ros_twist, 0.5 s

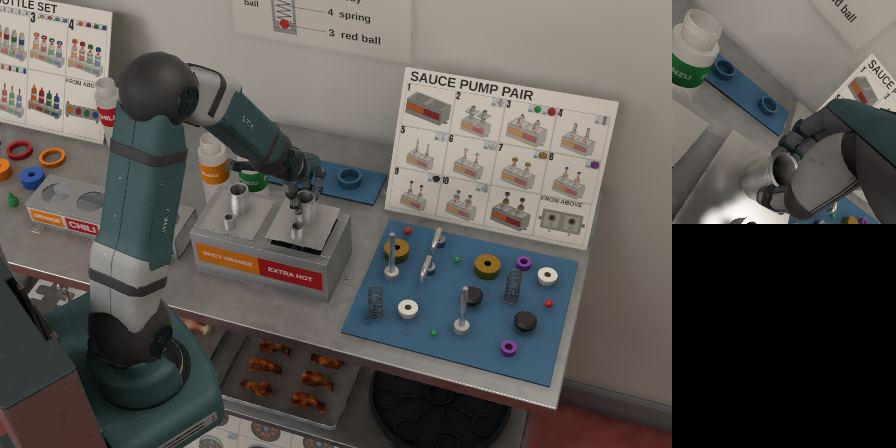R 501 211 169, 0 -3 -100, 90 44 -1, 29, tips 15 23 124, 22 67 125, 4 68 125. Base. Camera -166 -826 1350, 41 57 -71, 80 -61 -3

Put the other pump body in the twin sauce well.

twist: {linear: {x: 0.000, y: -0.001, z: -0.026}, angular: {x: 0.01, y: 0.02, z: -0.02}}
gripper: {position: 0.015}
thumb: {thumb_x: 0.000, thumb_y: 0.000, thumb_z: 0.000}
index: {index_x: 0.000, index_y: 0.000, index_z: 0.000}
middle: {middle_x: 0.000, middle_y: 0.000, middle_z: 0.000}
cmd_vel: {linear: {x: 0.000, y: 0.000}, angular: {z: 0.000}}
